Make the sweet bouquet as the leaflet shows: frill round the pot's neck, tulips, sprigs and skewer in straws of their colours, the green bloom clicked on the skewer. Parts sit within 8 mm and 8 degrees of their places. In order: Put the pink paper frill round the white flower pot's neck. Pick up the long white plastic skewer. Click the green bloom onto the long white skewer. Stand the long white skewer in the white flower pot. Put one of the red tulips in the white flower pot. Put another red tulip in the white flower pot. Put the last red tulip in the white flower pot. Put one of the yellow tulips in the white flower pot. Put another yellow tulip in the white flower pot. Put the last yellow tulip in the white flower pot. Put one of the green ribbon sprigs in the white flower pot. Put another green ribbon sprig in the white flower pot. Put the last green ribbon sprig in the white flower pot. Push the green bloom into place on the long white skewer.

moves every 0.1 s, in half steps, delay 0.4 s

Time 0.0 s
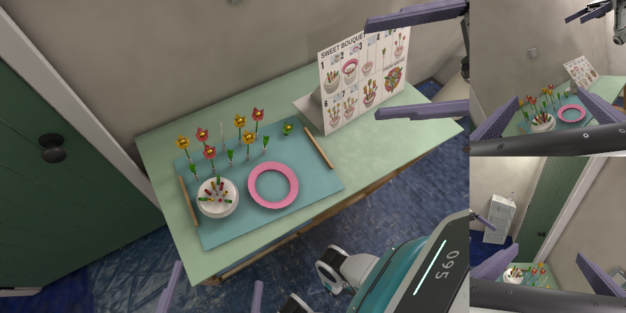C562 R549564319403523505498469595128e657598353 L492615254520509598597509479128e527662165

hold
B501500495
B502500481
B504500464
R503500501 L501500502 B506500450
B507500441
R501500502 L501500502 B507499438
B506499442
B505500451
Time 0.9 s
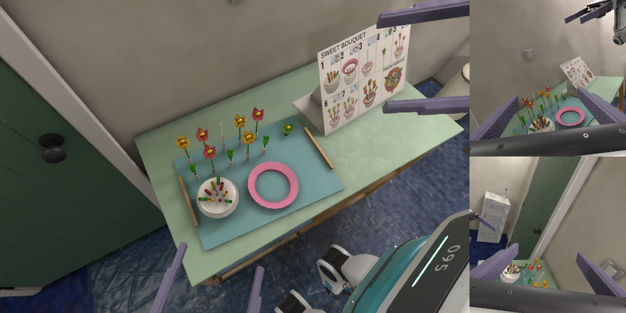C562 R555564323404523513505469595128e664598349 L493615262527509596596509472128e523662170

B504500465
R497500499 B502500482
L499500498
R497500499
hold
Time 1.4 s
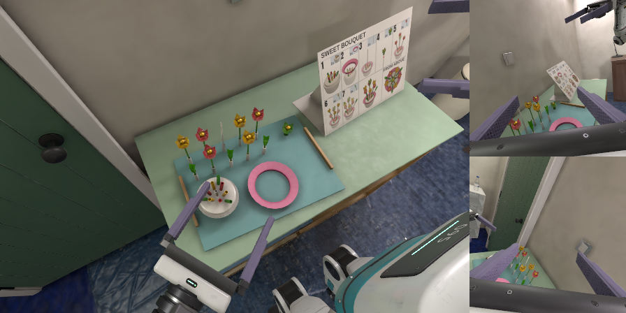C562 R574564332408523533525469592128e687598334 L501615286547509588587509452128e509662190

R500500500
L500500500
hold
hold
R500476500 L484518502494504502500
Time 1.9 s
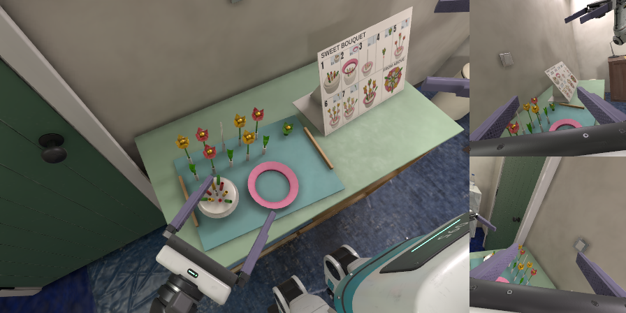C562 R575564333409523535527469591128e689598332 L501615288549509587587509451128e508662193

R498452501 L467538503490508506500
R491454506507494497500 L446556504485510510500
R489474511516486496460 L433570505479512513500
R486524514522480496460e526530479 L429578505475514514500
R483576516526478494460e578534436 L429578505475514514500
R483598517527476493500e588514417 L429576505475514514500
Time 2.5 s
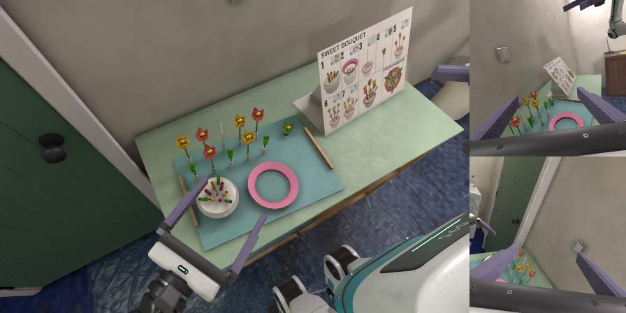C562 R575558333409523534526468591128e685595335 L496620288552515584584509447128e504660193

R483600517527476491500e569502429 L428574503475514514500
R483602516527476491460e541502451 L428576503475512514500
R481604512527476491460 L431574504477512513500e441448519
R483606511527476491460 L443560503481510512500e450452516
R483606507529476491463 L457542500487506510500e470468516
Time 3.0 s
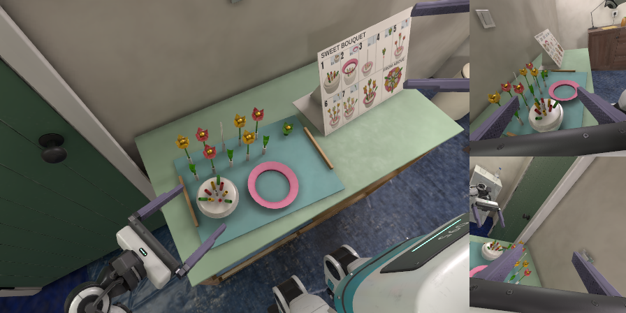C562 R571572337405523520505447584098e695599326 L476642290560539570574505433128e486650195

R484606502529476493500 L477522501
R483606500529476493500
R483606496529476491500
R484606491528476489500
R483608490529476491500
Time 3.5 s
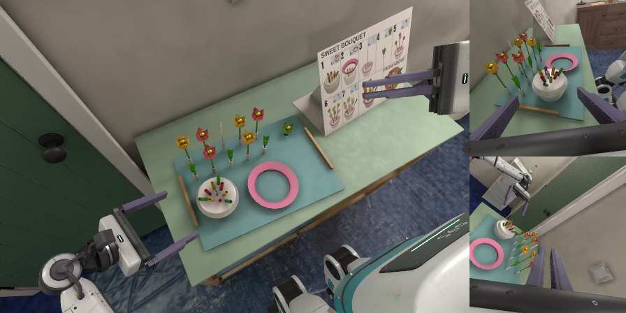C562 R566598340404526506485429569011e700605319 L462657290562555556567500426128e472638201

R484606487529476491500
R484606483529476491500
R484606481529476491500
R483606479529476491500
R485606478529476491500
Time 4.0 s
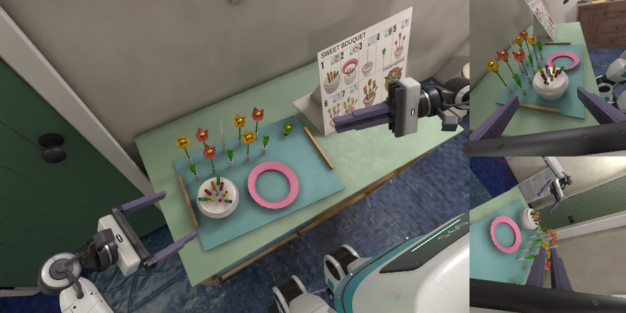C562 R560631338406534490465415538012e693624319 L461658290561556556567500426128e472638202

R485606478527478491500
R485602478527478491500
R488582481523482493500
R492558486515486494500
R497532493507492497500
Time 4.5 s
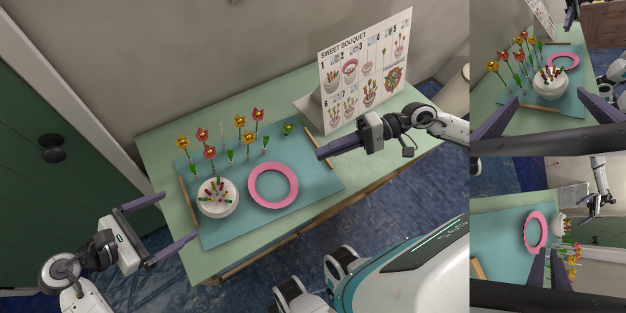C562 R556658333412544480454412508012e684637317 L461658290561556556567500426128e472638202

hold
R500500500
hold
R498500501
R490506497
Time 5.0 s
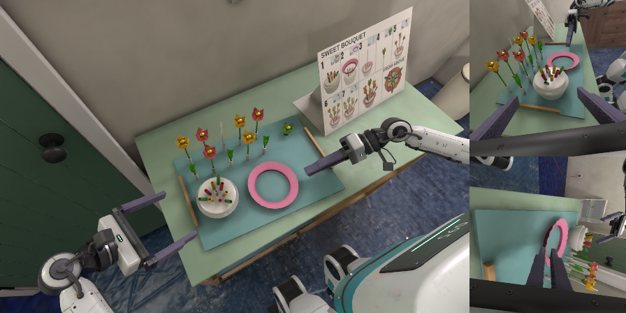C562 R553677329418552475450415485012e678643316 L461658290561556556567500426128e472638202

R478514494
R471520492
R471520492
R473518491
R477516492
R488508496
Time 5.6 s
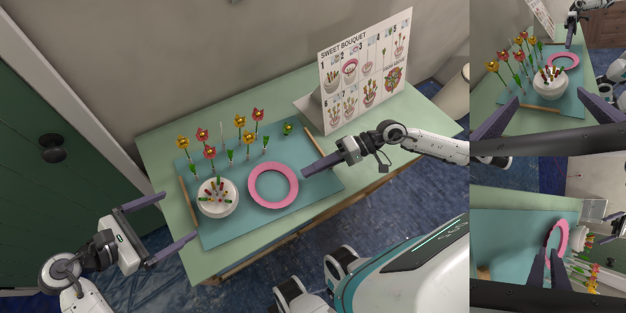C562 R550680328418552475450415485012e676645316 L461658290561556556567500426128e472638202

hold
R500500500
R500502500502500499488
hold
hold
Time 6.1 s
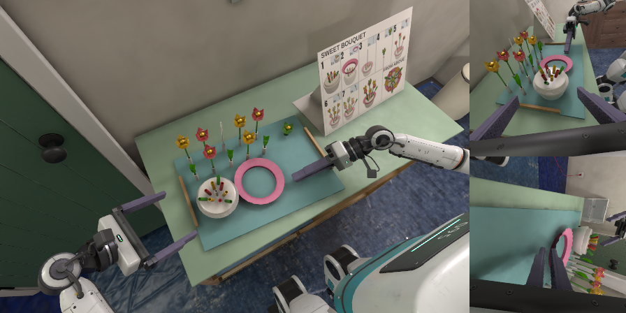C562 R544683326418552475450415485012e670648316 L461658290561556556567500426128e472638202

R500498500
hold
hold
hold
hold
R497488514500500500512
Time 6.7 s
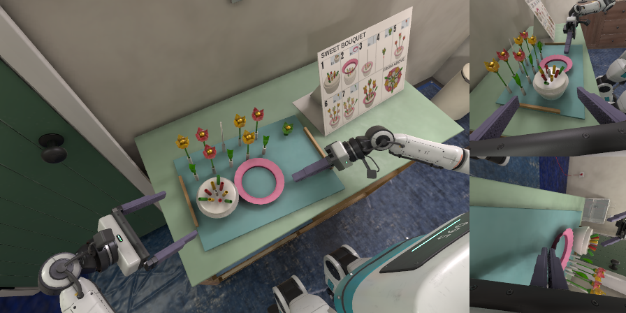C562 R544683326418553476450415485000e670648316 L461658290561556556567500426128e472638202

R493476526
R492474529
R493478525
R495486515
R498494505
hold
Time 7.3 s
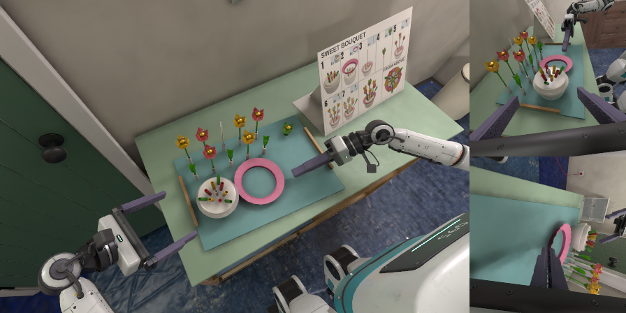C562 R543680330419553476450415485012e669647318 L461658290561556556567500426128e472638202

R500500500
hold
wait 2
R488508496
R475516493
R470518490
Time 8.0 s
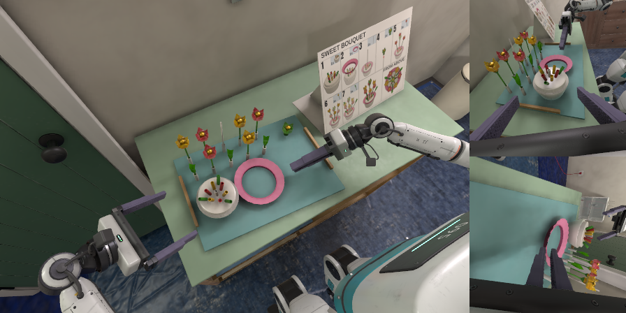C562 R542677332418553476450415485012e667646320 L461658290561556556567500426128e472638202

R470520490
R473518491
R477514492
R488508496500500500500
hold
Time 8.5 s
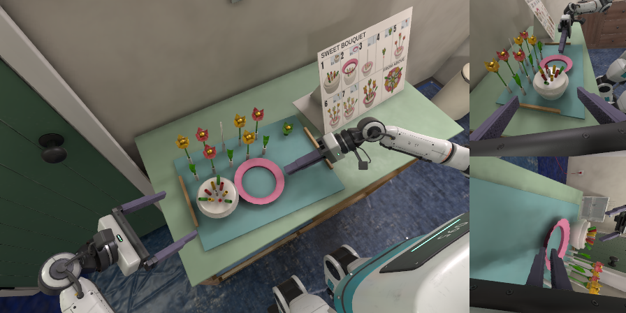C562 R537681331418552476450415485012e663648320 L461658290561556556567500426128e472638202

hold
R500500500500500500488
hold
hold
hold
hold
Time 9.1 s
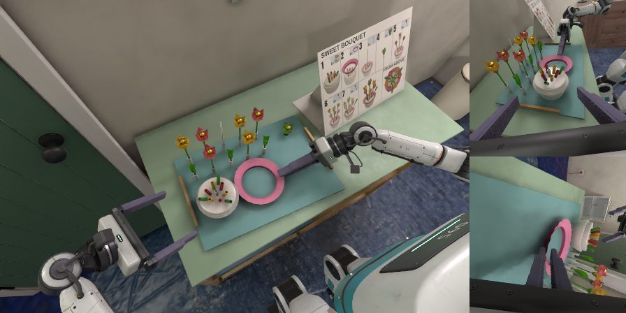C562 R533683329419552475450415485012e659650320 L461658290561556556567500426128e472638202

hold
R506478498
R510454494
R516428491
R520410485
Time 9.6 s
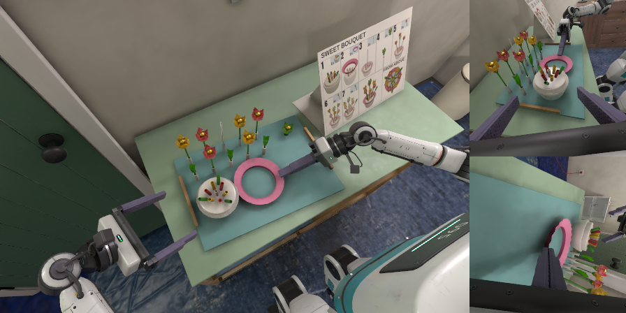C562 R533683329419552475450415485001e659650320 L461658290561556556567500426128e472638202

R520404481
R516408474
R496426457498504501500
R471450438498508501500e467512503
R444476436500508500500e437530493
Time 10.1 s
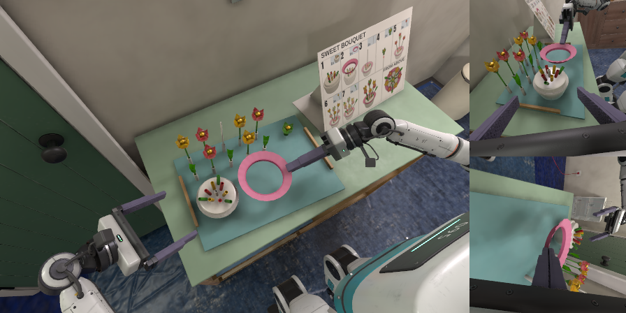C562 R537666327419553476450415485001e663646323 L461658290561556556567500426128e472638202

R424496444500510500500
R409504461501510502500 L500502500
R403504479501510502500
R400502493500510500500
R406506503500510500500
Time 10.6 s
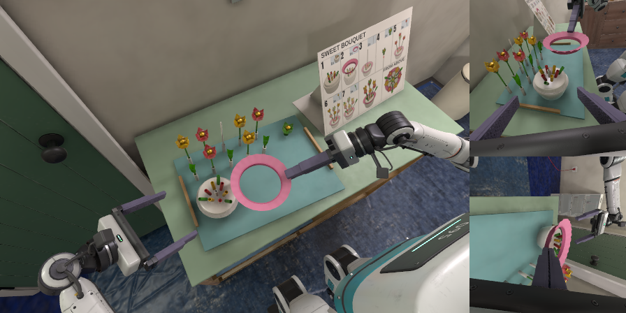C562 R532651315418553480449415487001e657645326 L461658290561556556567500426128e472638202

R436518506500508500500
R467526504
R488518503
hold
R499502503
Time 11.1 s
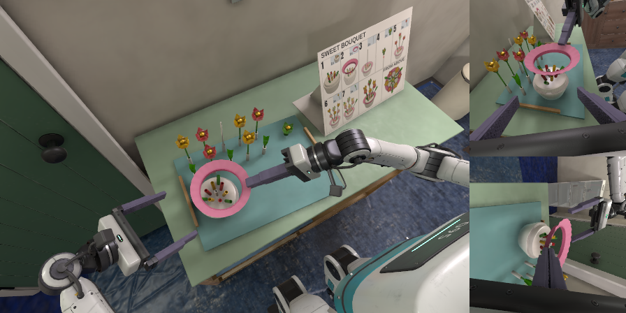C562 R504653309416553488448415493001e630650322 L461658290561556556567500426128e472638202

hold
hold
R503506501499500503500
R504512500497500503500
R503516501
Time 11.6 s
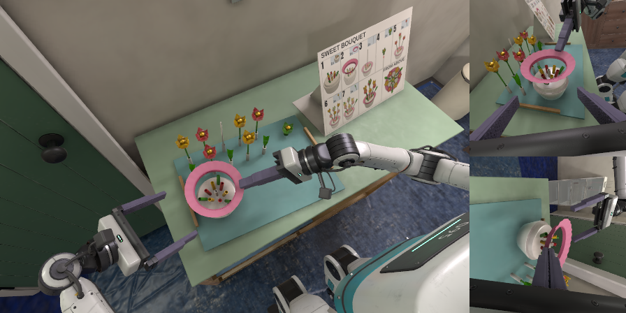C562 R501656310416553489448415493001e627651321 L461658290561556556567500426128e472638202

R500518500
R499522498
R500526500
R500530500
R502534499e507514486
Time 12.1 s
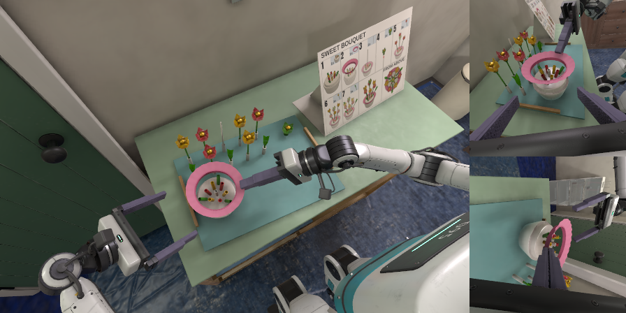C562 R502659310415551489449414494001e629652320 L461658290561556556567500426128e472638202

R500532500
R501528502
R500516500
hold
R500502500
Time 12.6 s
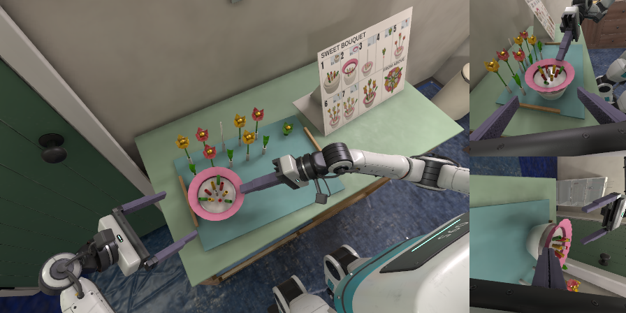C562 R502666310415551488449414494001e631654318 L461658290561556556567500426128e472638202

hold
R500502500500500500510
R500502500499500498509
hold
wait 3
R503496501 L503498501498500501460
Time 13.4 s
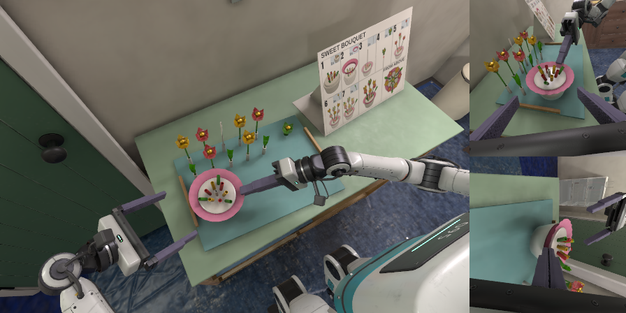C562 R502670310415551488449414494001e632655317 L461658290561556556567500426128e472638202

R520486503 L517494506498492501460
R539476506498502501540 L535486512500484500460
R543472506491508499540 L557476518500476500500
R536474505481512497540 L567470523498470501460
R523482504473516498540 L571470526497468499460e542528466
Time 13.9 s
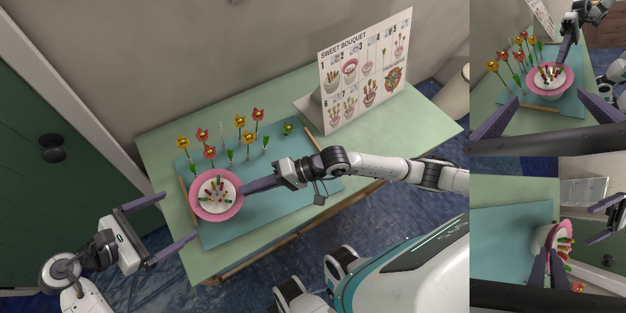C562 R502670310415552488449414495009e632655317 L461658290561556556567500426128e472638202

R507492501471520497530 L569470528499466498460
R500496500471520497500 L565474532499466498463
R500494500471520497500 L557480535497466499500
R501496502470522495500 L549484541498466501500
R501496502470522495500 L541486544500466500500e506518526
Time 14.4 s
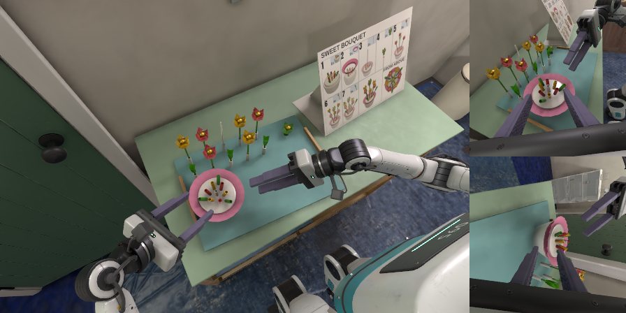C562 R511663311415551489448415510050e639656317 L476651296546558568583500445059e481644191

R500496500471520497500 L535488549499466498500e503522544
R500496500471520497500 L528494553499466498500e500522560
R501496502471522497500 L519498557500466500500e505524576
R500496500471520497500 L509502561498466501500e512526588
R501494502471520497500 L502506564498466501500e519524596
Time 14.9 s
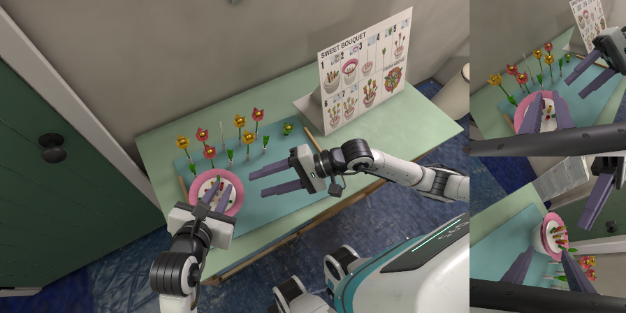C562 R512662311415552492450426544060e637659311 L491646306520559578597500475022e485648191

R503496501470520495500 L497510568498466501500
R501496502473520496500e482510471 L490512566498468501500
R500496500475518497500 L488512567500470500500e494486571
R500496500475518497500 L487514565500472500500e424430558
R500498500477518496500 L481516561498472501500e394390558
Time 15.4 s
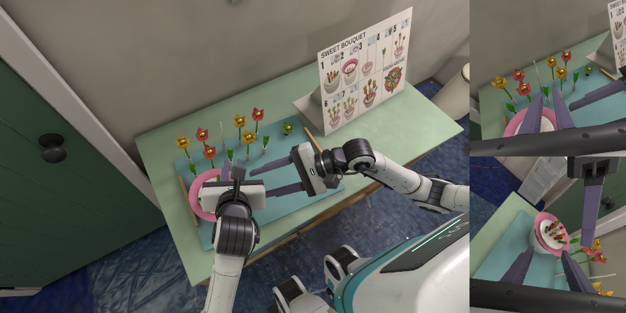C562 R512661312415553493460444573060e633662304 L496646323494560580600499508022e487655214

R500498500477516496500 L475520555497474499500e421392562
R503496501473518498500 L479516545497478499500e457422554
R501494502471520497500 L486512534499484498500e482450542
R502494499470520495500 L492506518e493476520
R502496499473518496500
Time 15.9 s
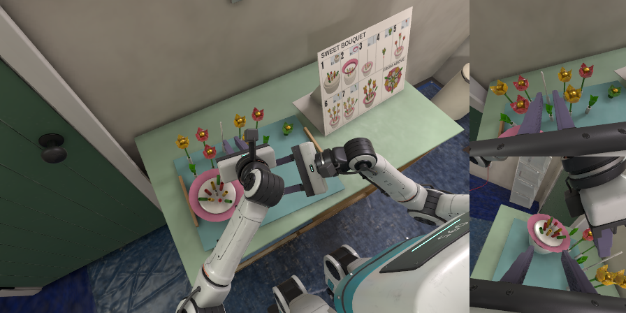C562 R512660312416554495472465589060e629665297 L494649340473561575594500534022e478643235

R500498500480514497500
R500498500487512499500
R500498500493506499500
hold
hold
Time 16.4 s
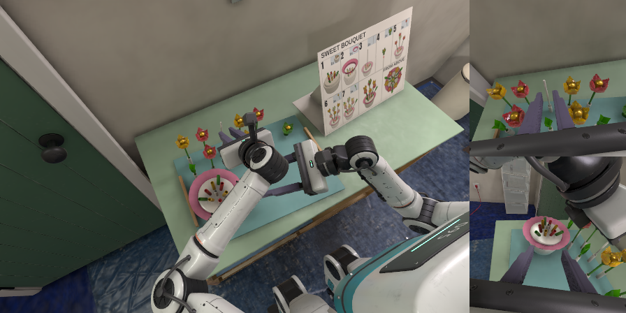C562 R513658312417555495488491599060e624666291 L490652349462561569588500548022e472631244

L498502501
L491510510
L484518519
L484524524
L484526526
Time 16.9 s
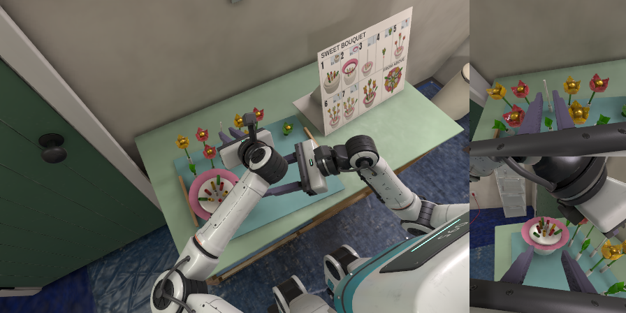C562 R513658312417556495494500600060e623666289 L490652349463562570588500547022e472631244

L486522525e502494510
L489518520e499490509
L492510512500500500500
hold
hold
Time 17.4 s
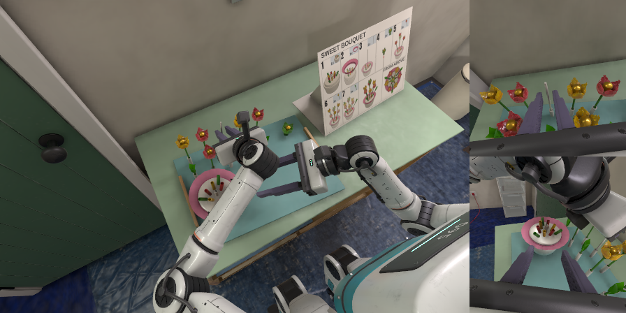C562 R513658312417556495494500600060e623666289 L486657354463562569588500547022e473632245

L502498499500500500478
hold
hold
hold
L500496500
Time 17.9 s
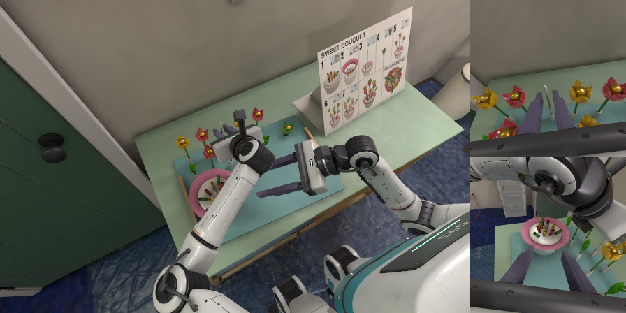C562 R513658312417556495494500600060e623666289 L485659357463562569588500547022e473631246

L500476500
L500450500
L499422498
L504402494499504498500
L514402477499512498500
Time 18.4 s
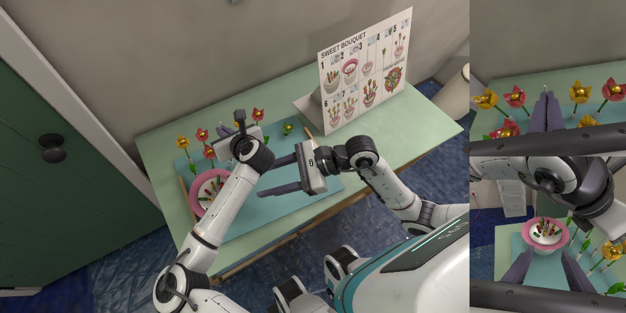C562 R513658312417556495494500600060e623666289 L485658357463562569588500547004e473631246

L522412459500520500500
L527430444500530500500
L530448434500536500500
L523464428500538500500
L512476428500538500500
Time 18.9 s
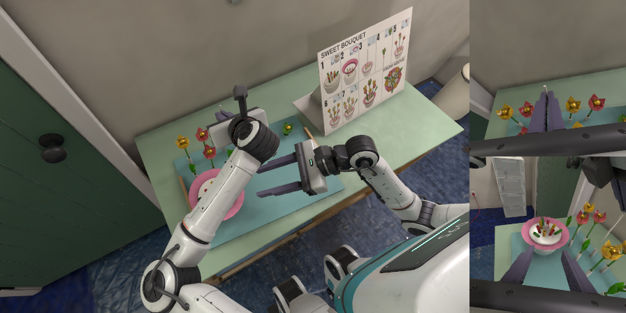C562 R513658312417556495494500600060e623666289 L487635353468562571591499542004e470623249

L505484431499538498500
L498492430497538499500
L490502431500540500500
L481508432500540500500
L472516431499538498500
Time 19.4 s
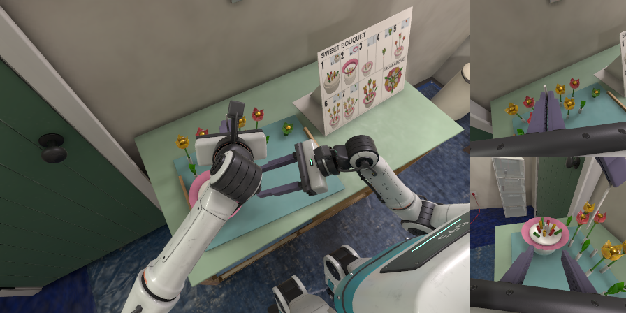C562 R513658312417556495494500600060e623666289 L493623335493562579600500509004e460615229

L466520436499534498500
L471522454502526499500
L482524471500518500500
L492518486
hold
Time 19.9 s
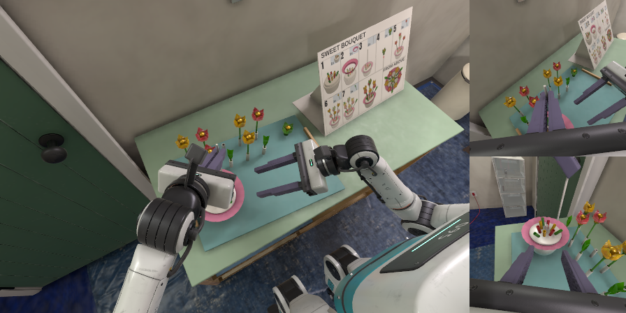C562 R513658312417556495494500600060e623666289 L489624317519562576597500476004e459603196

hold
L500500500
L500502500
L498512501501500502500
L498524501500500504500
L498526501
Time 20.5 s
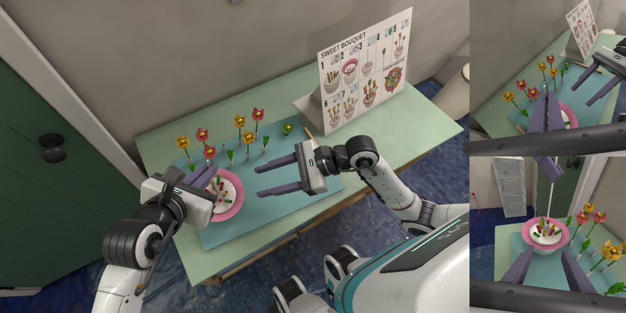C562 R513658312417556495494500600060e623666289 L484629310530562573593500463004e461595186

L500522500
L500522500
L499526498
L500540500
L500550500
